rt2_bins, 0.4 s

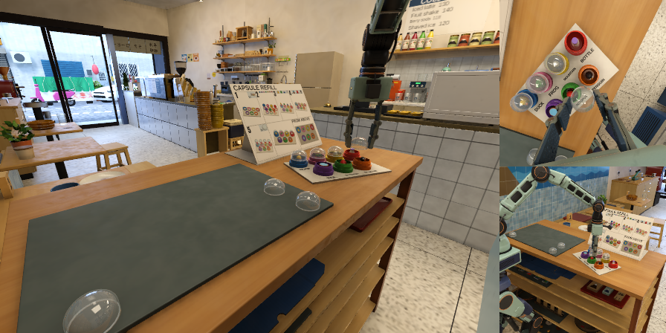R 412 -405 105, 0 0 -100, -80 -59 0, 51. Base. Camera 135 304 272, 69 -63 -35, -67 -74 1

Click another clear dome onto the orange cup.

0 127 97 116 128 129 114 169 128 128 128
